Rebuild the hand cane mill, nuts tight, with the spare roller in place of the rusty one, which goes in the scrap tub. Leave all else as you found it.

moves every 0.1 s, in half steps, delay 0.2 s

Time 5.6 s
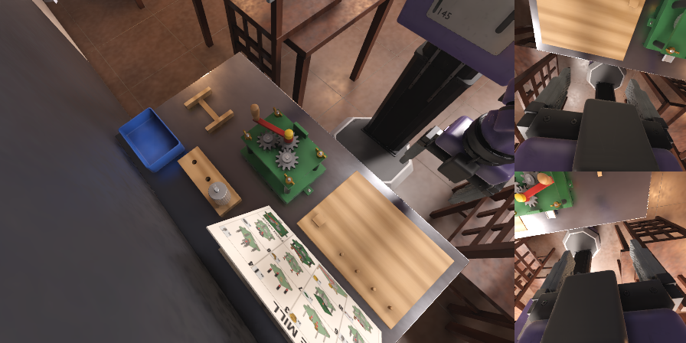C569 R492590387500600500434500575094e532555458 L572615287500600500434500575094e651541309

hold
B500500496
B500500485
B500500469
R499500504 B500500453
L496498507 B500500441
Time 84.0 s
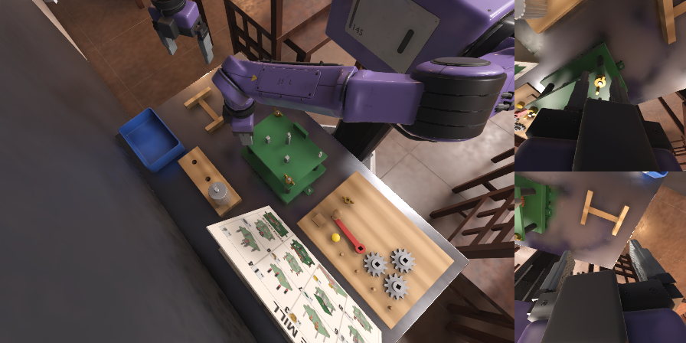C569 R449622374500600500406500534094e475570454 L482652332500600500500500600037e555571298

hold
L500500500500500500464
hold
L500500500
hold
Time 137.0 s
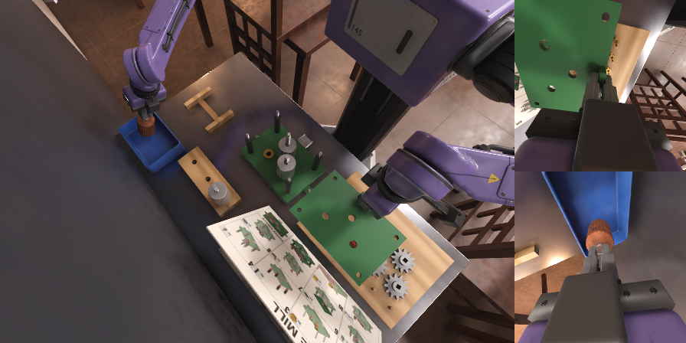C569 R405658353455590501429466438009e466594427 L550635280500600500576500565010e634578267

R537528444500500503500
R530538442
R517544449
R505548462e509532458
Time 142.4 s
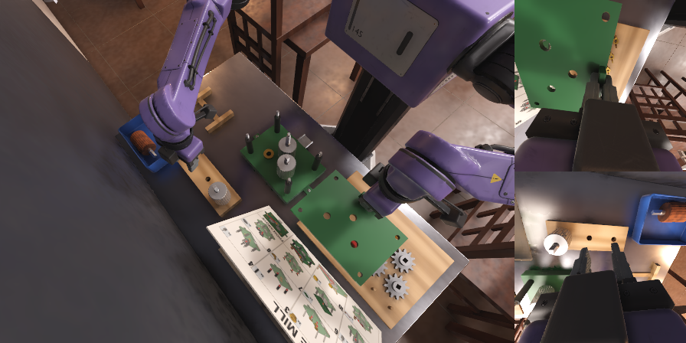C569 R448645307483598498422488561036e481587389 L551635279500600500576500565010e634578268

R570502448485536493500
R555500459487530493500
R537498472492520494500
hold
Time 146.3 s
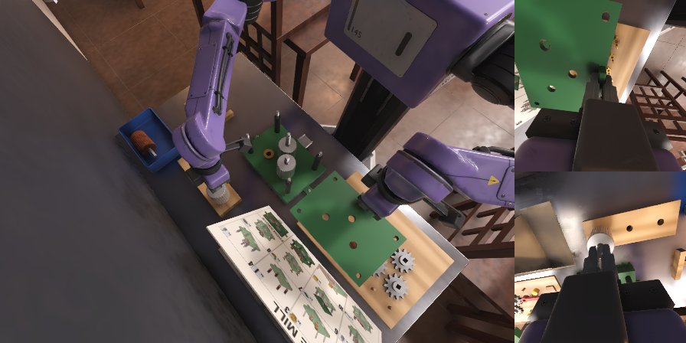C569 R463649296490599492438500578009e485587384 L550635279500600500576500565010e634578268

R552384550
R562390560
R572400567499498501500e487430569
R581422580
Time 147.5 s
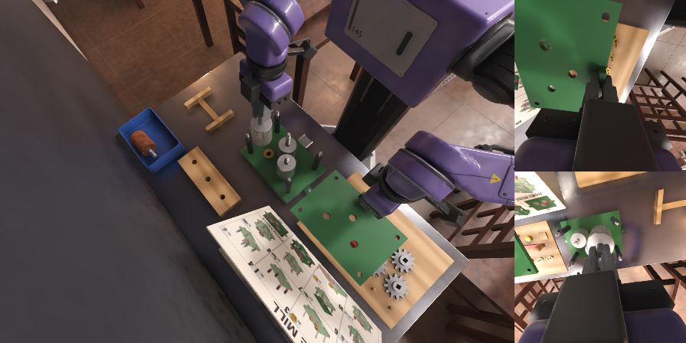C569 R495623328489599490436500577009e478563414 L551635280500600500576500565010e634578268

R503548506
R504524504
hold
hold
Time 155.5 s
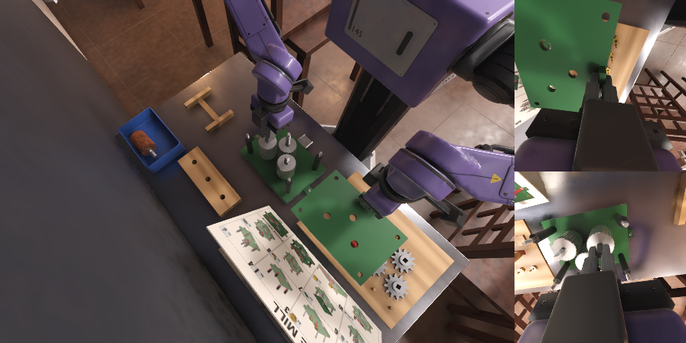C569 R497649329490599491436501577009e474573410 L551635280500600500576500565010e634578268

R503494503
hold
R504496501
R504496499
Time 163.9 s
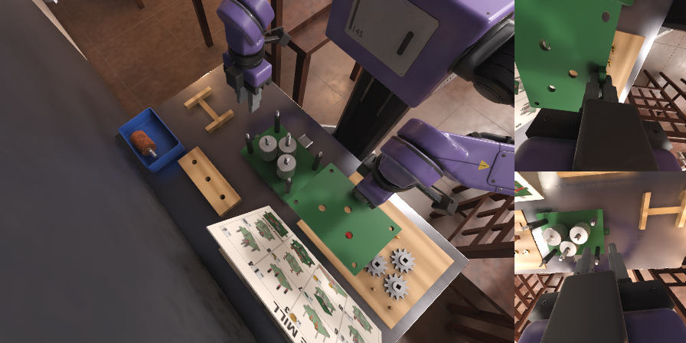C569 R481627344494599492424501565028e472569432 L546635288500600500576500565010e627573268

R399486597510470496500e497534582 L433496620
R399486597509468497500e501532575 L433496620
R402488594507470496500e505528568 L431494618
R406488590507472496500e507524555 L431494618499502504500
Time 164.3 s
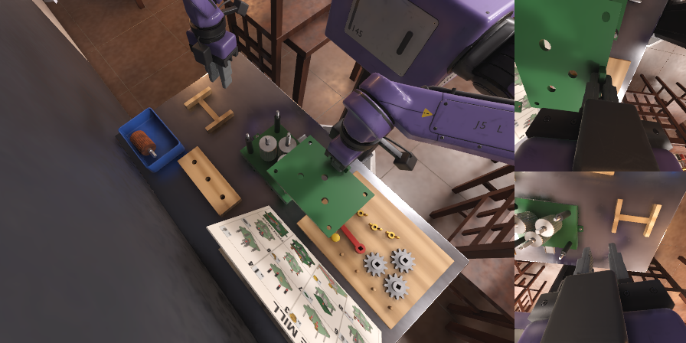C569 R464625360498600495413500550028e471575446 L535635307500600500576500565010e608562272

R424490574506476497500e505518540 L433494617
R444492555506482500500e503516525 L438496611
R467496532e501508513 L453504586
R486498514503496500500 L470514555
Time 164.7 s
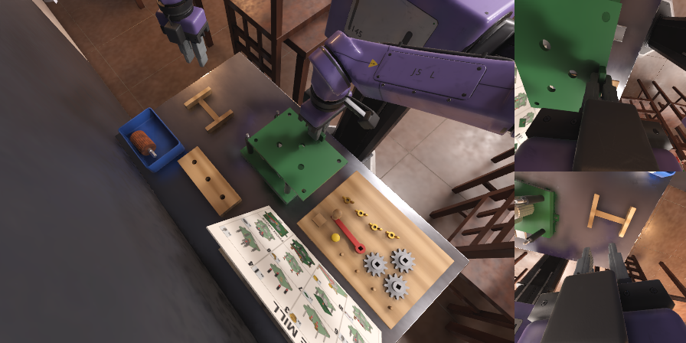C569 R450623373500600498407501536028e472579455 L523635327500600500577500564010e589555281

L484512527
hold
R503498500
L500496500
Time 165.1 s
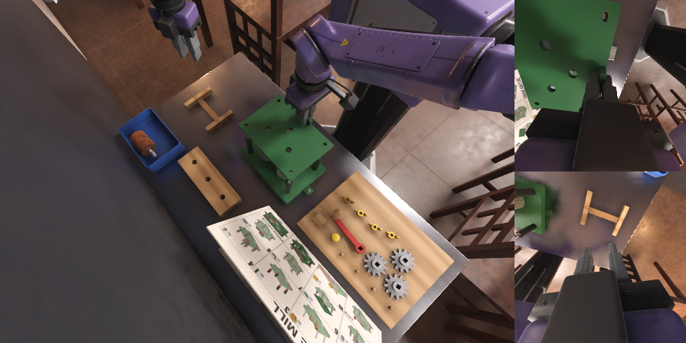C569 R448623375501600499406501535028e472579455 L519637335500600500577500564010e581555285

hold
hold
L500496500
L500500497
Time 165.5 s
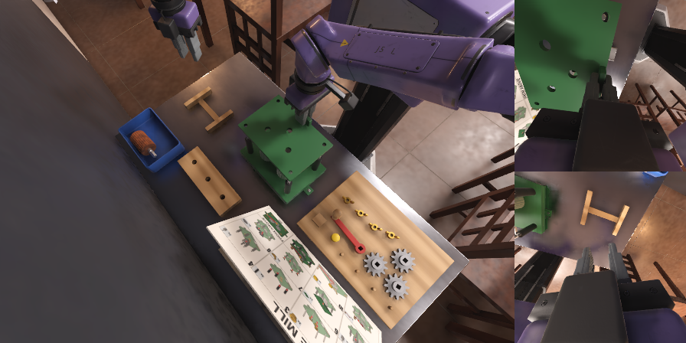C569 R448623375500600499406501535028e472579455 L519638335500600500577500564010e581555285

L500506497
L499508499
L500508500
L500508500
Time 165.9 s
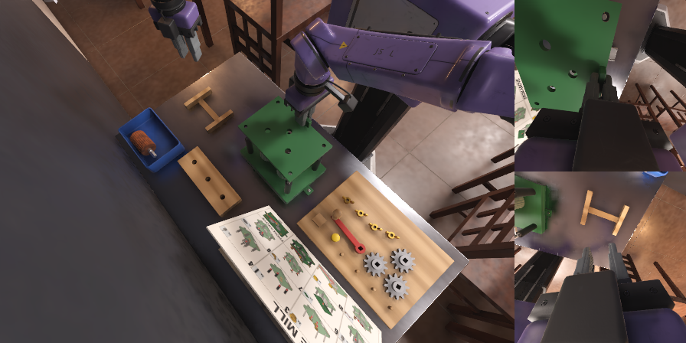C569 R448623375500600499406501535028e472579455 L519639334500600500577500564010e581556285

L500508500
L500508500
L500508500
L500508500
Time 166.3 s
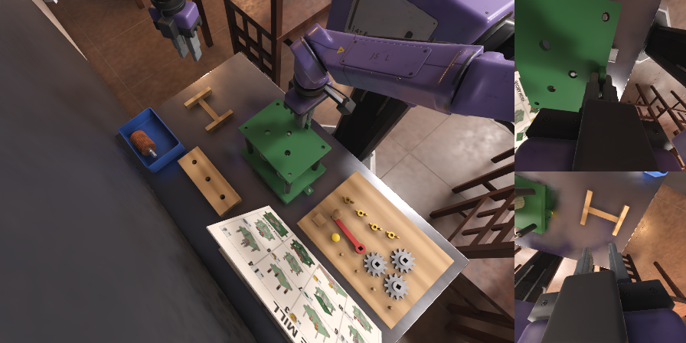C569 R448623375500600499406501535028e472579455 L519641334500600500577500564010e580556285

L500508500
L500508500499498501500
L500508500
L500508500
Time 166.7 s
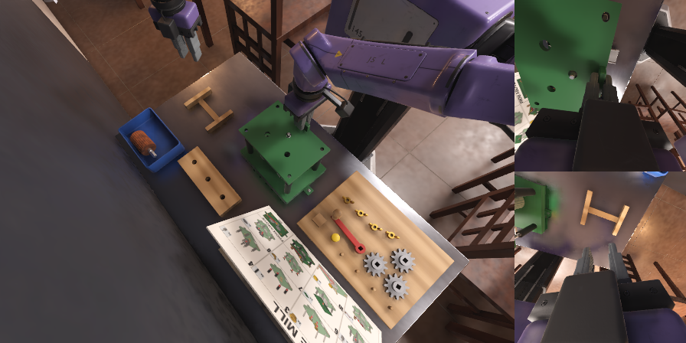C569 R448623375500600499406501535028e472579455 L519644334500600500577500564010e579557285

L500508500
L501508501
L501508501
L501508501
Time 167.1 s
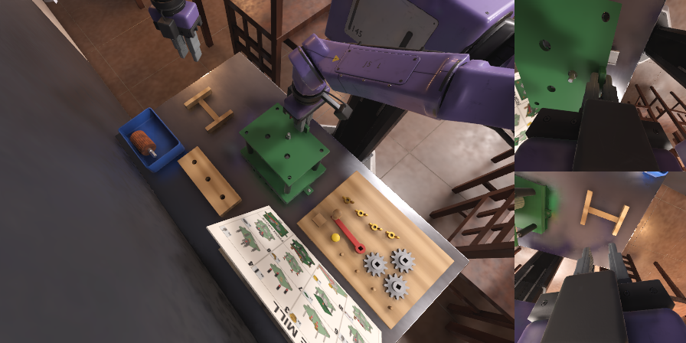C569 R448623375500600499406501535028e472579455 L519646334500600500577500564010e578558285

L501508499
L501508499e496510496
L500508500e494512494
L500508500e494510497
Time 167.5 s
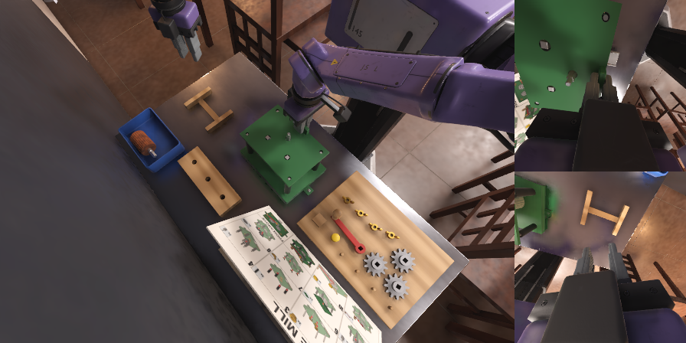C569 R448623375500600499406501535028e472579455 L519648334500600500577500564010e577559285

L500508500e494506500
L500510500e496502501
L501510501e496500504
L500508500e496500504
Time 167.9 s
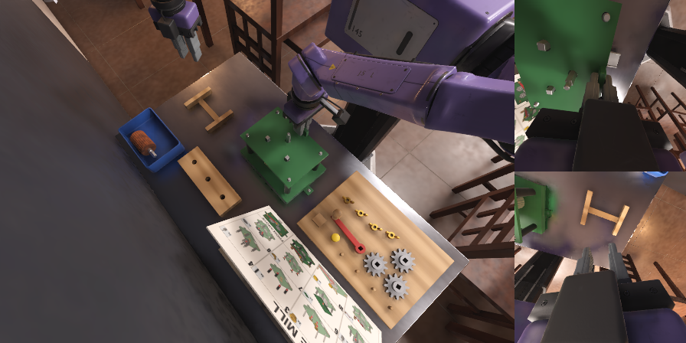C569 R448623375500600499406501535028e472579455 L519651334500600500577500564010e576561284

L500508500e497500503
L500508500e496502501
L500506500e497500503
Le497500503
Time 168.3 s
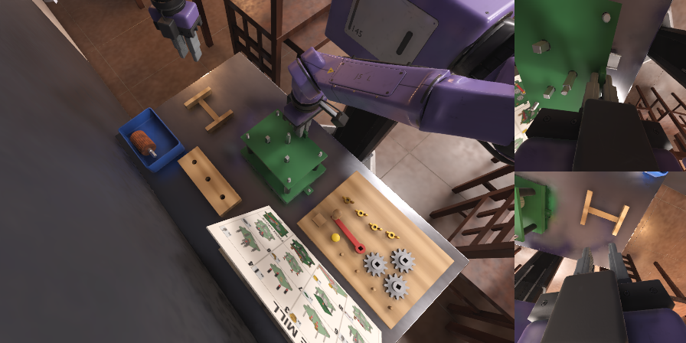C569 R448623375500600499406501535028e472579455 L519653335499600500576500564010e575562284

hold
hold
L500496500497500503500
hold
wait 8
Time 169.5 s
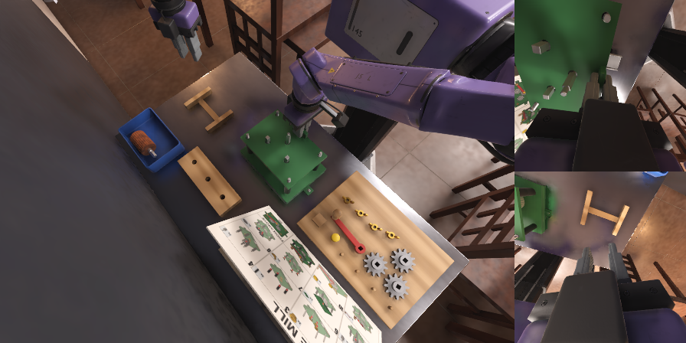C569 R448623375500600499406501535028e472579455 L519653335499600500576501564010e575561284

hold
hold
L501500501500500500526
hold
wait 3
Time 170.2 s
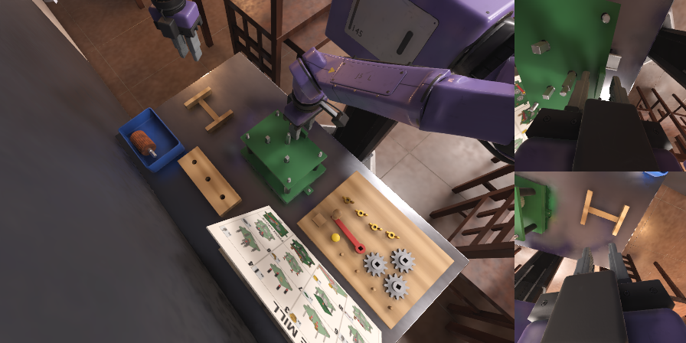C569 R448623375500600499406501535028e472579455 L519653335499600500576501564036e575561284

L501490499501500499500
L501476499
L501448496
L506424492
L526428469500498500500e561476482
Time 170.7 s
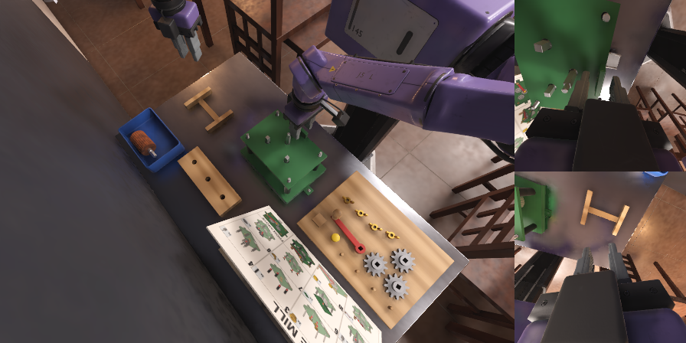C569 R448623375500600499406501535028e472579455 L519650334500600500576500564036e577560284

L551450441500494500500e585490464
L571476416500490497500e604506449
L581492403500488497500e615516449
L584500400500486497500e621526451
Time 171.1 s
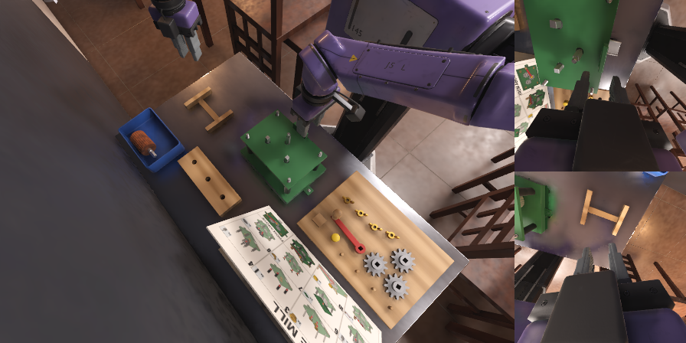C569 R448623375501600499406501535028e472579455 L525640326499600500575500567036e590557279

L583502402499486499500e625536459
L581508403499486499500
L580520404499484499500
L574544413500484497500
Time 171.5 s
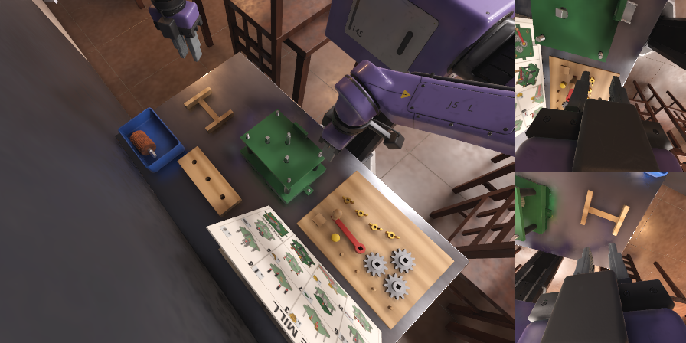C569 R448623375501600499406501535028e472579455 L539640309499600500569500572036e611563271

L566568421500484497500
L551592441500486497500e555572482
L536610459499486499500e524564485
L521616479497488497500e497548483
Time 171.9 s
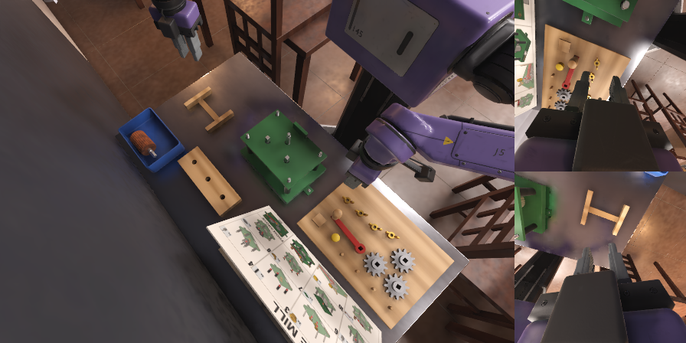C569 R449622375500600499406501535028e472579455 L551649295500600501562499578036e627575267

L510616490499490499500
L503596497499492499500
L501572499500494500500
L501544501
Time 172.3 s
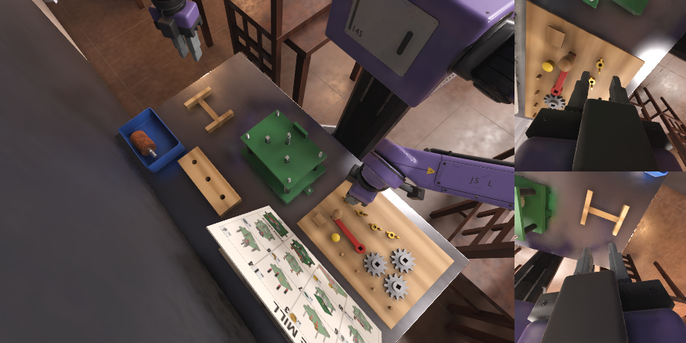C569 R448623375500600499406501535028e472579455 L553668292501600501557499582036e625582264

L501520501499498501500
hold
hold
hold
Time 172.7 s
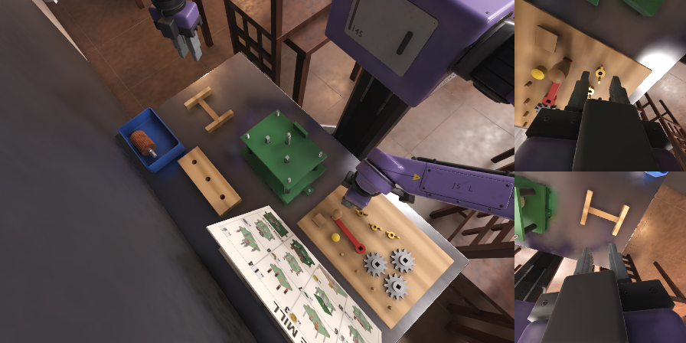C569 R448623375500600499406501535028e472579455 L553674292500600500555499583036e623583264

L500510500
L501520499500498500500
R500500500 L501530499
L500534500
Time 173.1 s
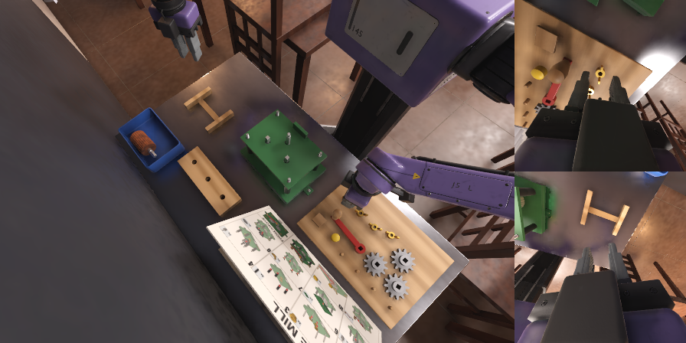C569 R448623375500600499406501535028e472579455 L553675292500600500555500583036e622583264

L501534501
L501530501
hold
L500508500
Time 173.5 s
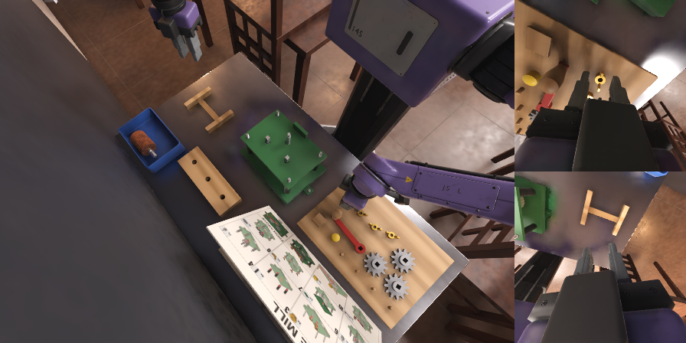C569 R448623375500600499406501535028e472579455 L553681292501600500555499584036e620584263

hold
hold
hold
L500500500500500500464
hold
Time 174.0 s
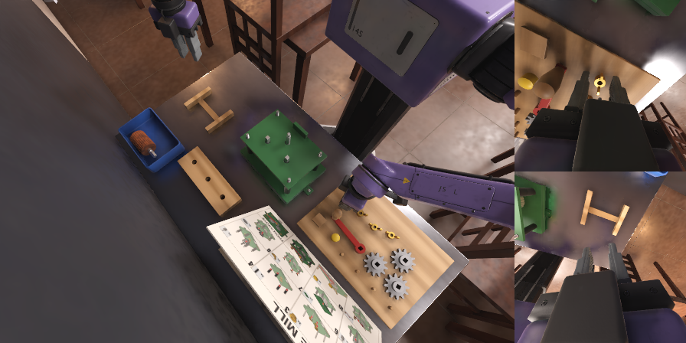C569 R448623375500600499406501535028e472579455 L553682292500600500555500584036e619584263

hold
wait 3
L500492500
L500478500500498500500e516500502
L500452500500496500500
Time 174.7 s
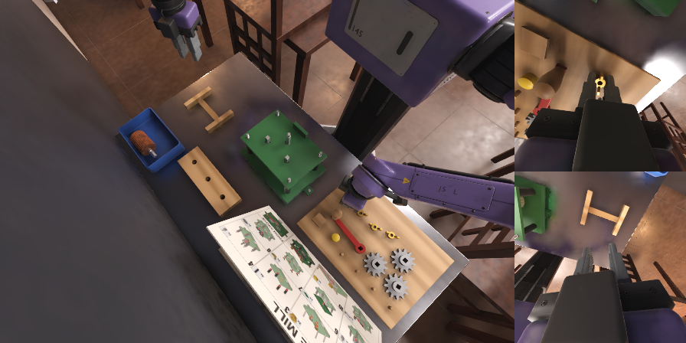C569 R448623375500600499406501535028e472579455 L553682292500600500555500584017e619584263

L500424500500492500500
L500400500500490500500
L500384500500490500500e544472516
L496378507500488500500e532468516
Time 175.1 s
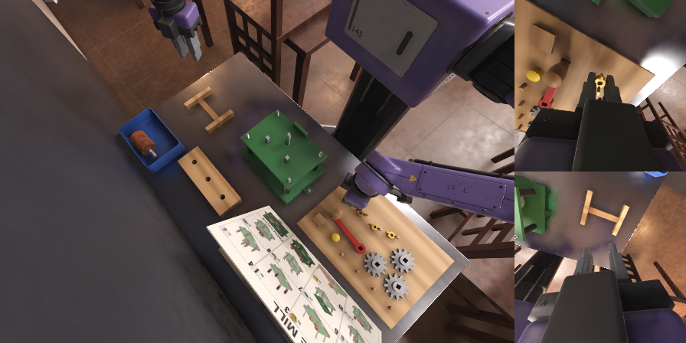C569 R448623375500600499406501535028e472579455 L553673292500600500552500585017e625582264

L489376514500486500500e513456518
L471390531501486499500e476436518
L450410552500486497500e438420519
L432438573500486497500
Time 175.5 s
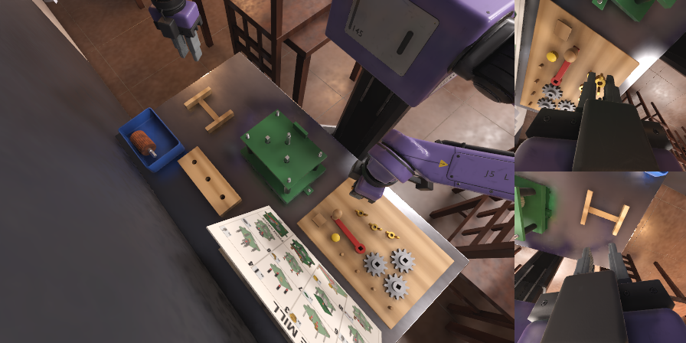C569 R449623375500600499406501535028e472579455 L552652294499600500546501589017e629575267

L419466586500488500500
L416490588501488501500
L422508586501490501500e380460532
L439522569501492501500
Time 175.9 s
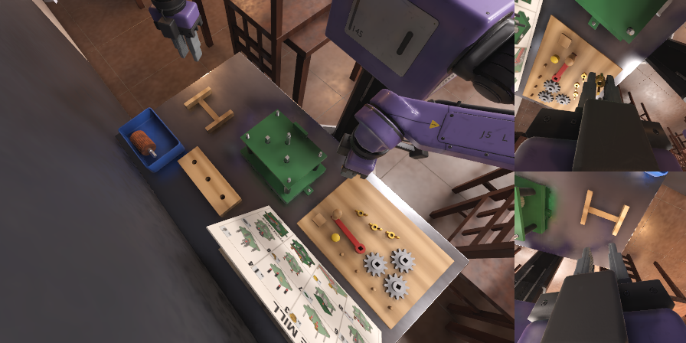C569 R448623375500600499406501535028e472579455 L541642305501600499539501592017e610561272

L461534544
L481534521
hold
hold
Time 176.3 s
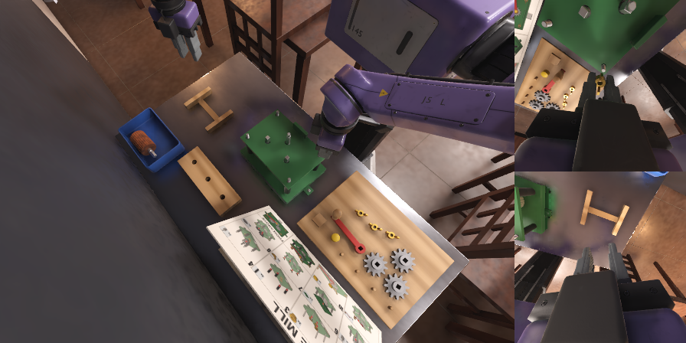C569 R448623375500600499406501535028e472579455 L531646316501600499534500594017e596558276

hold
hold
L500502500
L500504500
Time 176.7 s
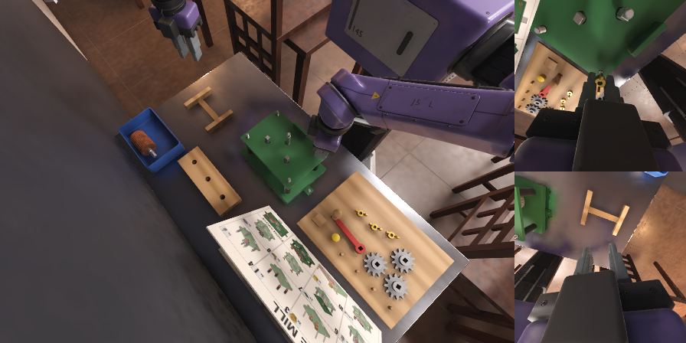C569 R448623375500600499406501535028e472579455 L531648317500600500534500594017e596559276

L500508500
L500510500
L500512500
L500512500501498501500
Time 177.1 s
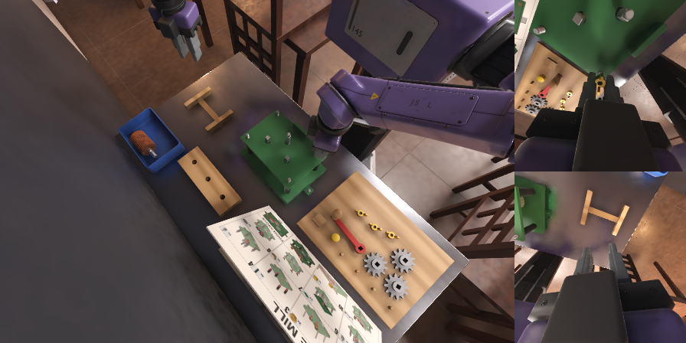C569 R448623375500600499406501535028e472579455 L531648317500600500534500594017e595559276

L501512501
L500516500
L499514499500500500500
L500512500
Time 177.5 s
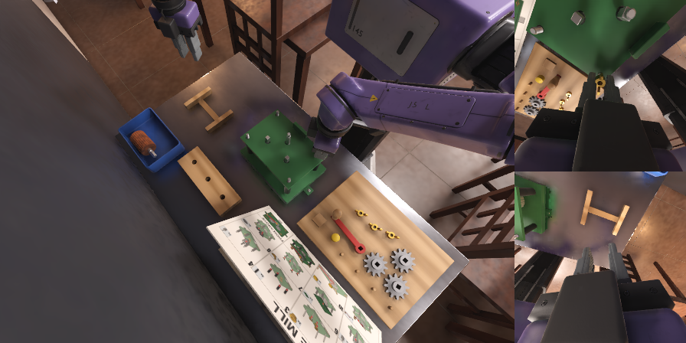C569 R449622375500600499406501535028e472579455 L531650317499600500534500594017e595560275

L500510500500508500500
L500508500500548500500e499524484
L499504499500592500500e502540476
L500504500500624500500
